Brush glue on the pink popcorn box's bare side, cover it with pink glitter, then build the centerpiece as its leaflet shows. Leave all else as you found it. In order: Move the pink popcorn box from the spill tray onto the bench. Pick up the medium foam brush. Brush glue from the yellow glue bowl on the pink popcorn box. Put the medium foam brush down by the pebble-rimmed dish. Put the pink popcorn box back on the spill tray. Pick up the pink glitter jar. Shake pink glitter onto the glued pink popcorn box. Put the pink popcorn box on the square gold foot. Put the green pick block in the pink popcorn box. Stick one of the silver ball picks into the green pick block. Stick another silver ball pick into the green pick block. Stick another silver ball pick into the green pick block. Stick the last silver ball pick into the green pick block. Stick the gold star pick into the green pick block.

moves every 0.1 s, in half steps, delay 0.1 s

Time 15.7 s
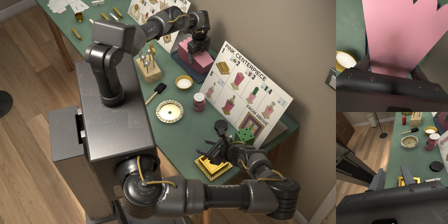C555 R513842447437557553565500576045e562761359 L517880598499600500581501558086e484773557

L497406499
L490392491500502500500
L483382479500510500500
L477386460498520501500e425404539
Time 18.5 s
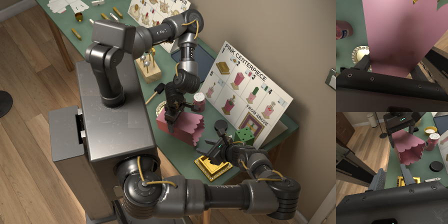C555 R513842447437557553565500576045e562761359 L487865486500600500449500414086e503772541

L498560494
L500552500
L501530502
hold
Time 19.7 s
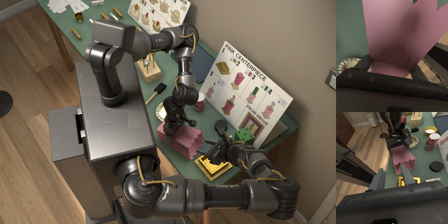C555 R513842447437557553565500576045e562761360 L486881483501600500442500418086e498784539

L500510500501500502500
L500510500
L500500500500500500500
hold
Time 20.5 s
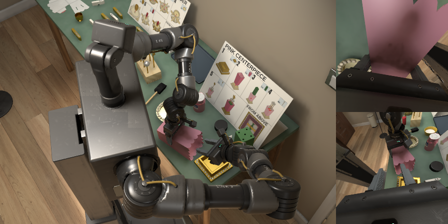C555 R513842447437557553565500576045e562761360 L487882483501600500442500418086e498784539

L500500500501500502519
hold
hold
hold
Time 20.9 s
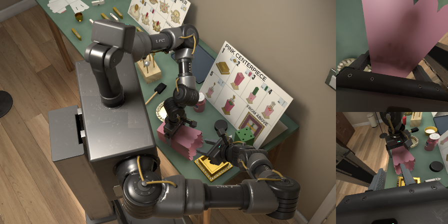C555 R513842447437557553565500576045e562761360 L487882483500600500442500418105e498784539

hold
hold
L500470500
L501438502499498498500
L504416516499490498500
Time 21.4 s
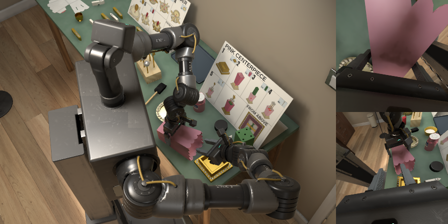C555 R513842447437557553565500576045e562761359 L487876483500600500443500418105e500781539

L504416537502478499500
L504444569506460498500
L503480598509446496500e445452572
L492500620511436495500e416460586
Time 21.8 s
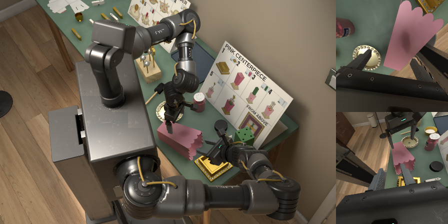C555 R513842447437557553565500576045e562761359 L488864496502600503465504406105e496769550

L480504622510434494500
L468504619510436492500
L459504612510436492500e363484571
L451504604509436490500
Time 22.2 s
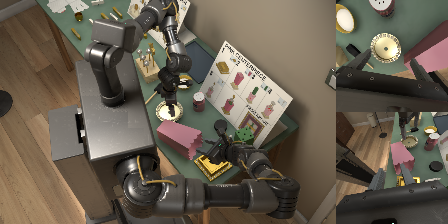C555 R513842447437557553565500576045e562761359 L483865518503599510505510401105e479764563

L443506599508436488500
L442506590509436485500
L442506580509438485500
L446506569507440486500
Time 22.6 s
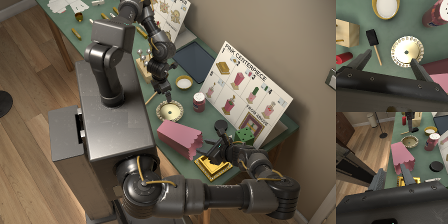C555 R513842447437557553565500576045e562761359 L470866539505598519555513417105e446759573

L450506559507444484500
L459504547506454487500
L470504532504466490500
L485502517502482495500
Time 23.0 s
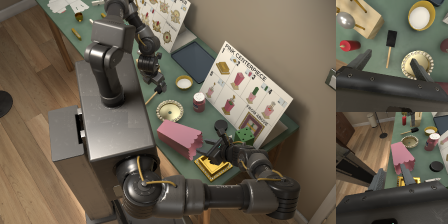C555 R513841447437557553565500576045e562761359 L462868549506597525580510440105e433755574

hold
hold
L501500497500500500500
L499500498
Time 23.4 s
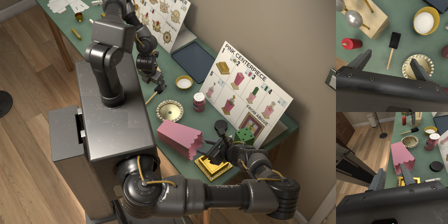C555 R513842447437557553565500576045e562761359 L461868550506597525581510443105e432755574

L497516499497500499460
L496548500495502493460
L496576500494504490460
L496590500493506488460
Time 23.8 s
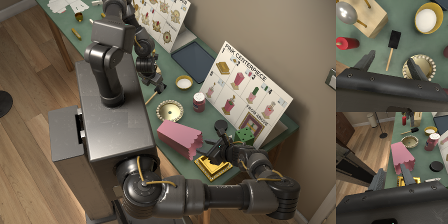C555 R513842447437557553565500576045e562761360 L460876550510597523581505442073e433759573

L497584499494504490460
L497568499496502495466
L499542498
L501518497
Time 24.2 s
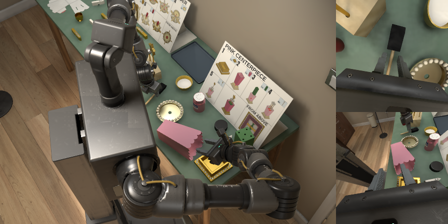C555 R513842447437557553565500576045e562761359 L460890550514597520580500440024e437768571

hold
hold
hold
L500502500
L500506500
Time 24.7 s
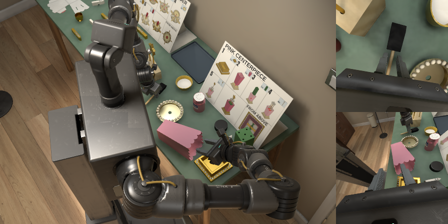C555 R513842447437557553565500576045e562761360 L460891550514597520580500440024e437768571

L500510500
L500512500501500497500
L500500500500500500500
hold
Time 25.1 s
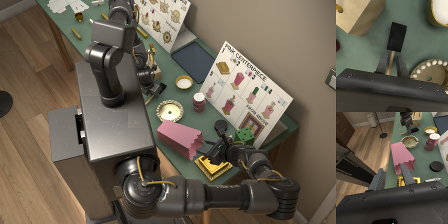C555 R513842447437557553565500576045e562761360 L460892549515597520580500440024e437769571

hold
hold
hold
hold
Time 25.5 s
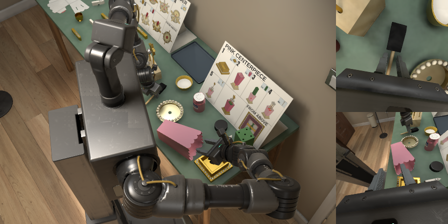C555 R513842447437557553565500576045e562761360 L460892550514597519580500440024e437769571

L500500500502500499476
hold
hold
hold
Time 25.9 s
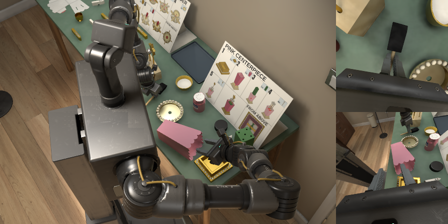C555 R513842447437557553565500576045e562761359 L460892550515597520580500440008e437769571

hold
hold
hold
hold
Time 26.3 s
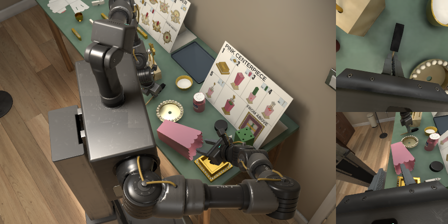C555 R513842447437557553565500576045e562761359 L460892550515597520580500440003e437769571

L500470500
L500438500
L500408500499502498500
L499392498
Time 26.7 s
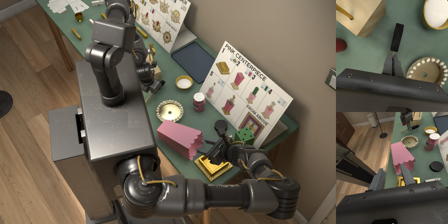C555 R513842447437557553565500576045e562761360 L460881550515597520580500440003e431761573

L503382501498500501500
L512388504496496500500
L544420517483482500500
L577458529468468502500
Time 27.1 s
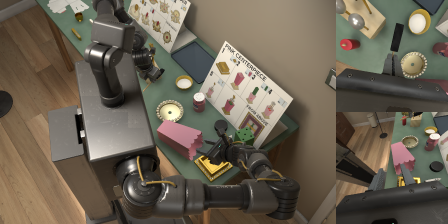C555 R513841447437557553565500576045e562761360 L463860551515598516582496443003e420747573

L601490537459458506500
L607508536456456509500
L610516533455454512500
L607516530458454513500e604530501
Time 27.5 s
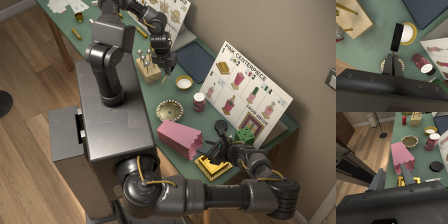C555 R513842447437557553565500576045e562761360 L485860558509599489596489474003e432751575

L600518524461456516500
L595518522464460517500
L575516515469468515500
L555512512479478511500
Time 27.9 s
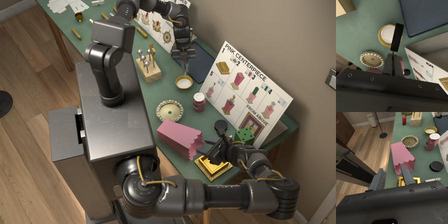C555 R513842447437557553565500576045e562761359 L503864563504594466600497504003e454758572

L529506508490488506500
hold
hold
L497500499
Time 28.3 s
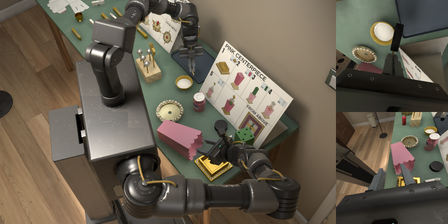C555 R513842447437557553565500576045e562761360 L507864564504592461600500509003e460760571

hold
hold
hold
L500500500
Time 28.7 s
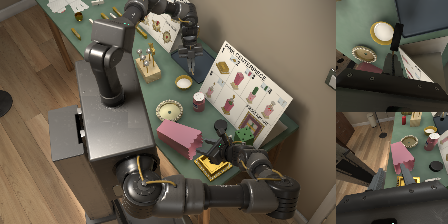C555 R513842447437557553565500576045e562761359 L507865564504592461600500509003e460760571

hold
hold
hold
L486510476496498502500
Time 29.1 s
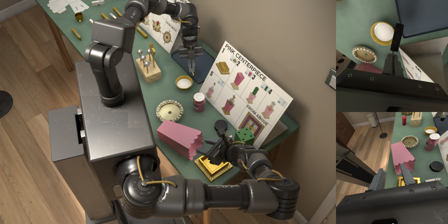C555 R513842447437557553565500576045e562761359 L507865564504592462600500509003e460760571

L472520453494498500500
L460530439493498499500
L461534440493498499500
L471540460
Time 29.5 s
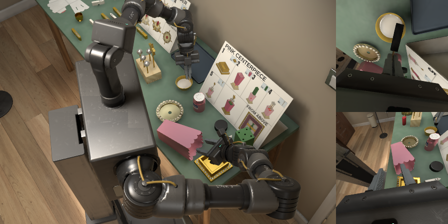C555 R513842447437557553565500576045e562761360 L501869554504591458599500510003e456762571

L488542486
L498540501
L500534504
L499518503
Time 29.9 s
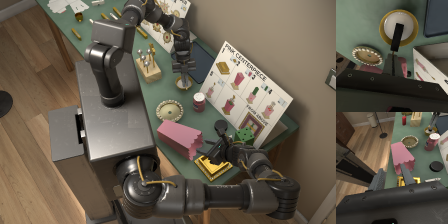C555 R513842447437557553565500576045e562761359 L499878551504590457599501510003e455768569

L498506501500500500500
L499500498
L500498494
L501498493
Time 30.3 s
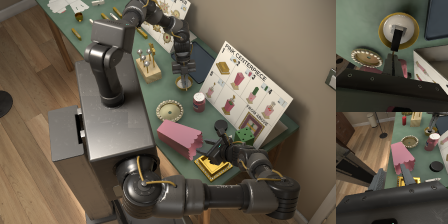C555 R513842447437557553565500576045e562761360 L499879551504590457599501510003e456768569

L502500495
hold
hold
L498498501
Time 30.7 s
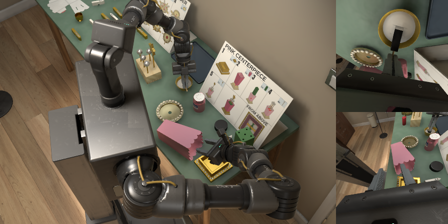C555 R513842447437557553565500576045e562761360 L499879550504590457599501511003e456769569

L500498504
L499500507
L499500507
L500500506
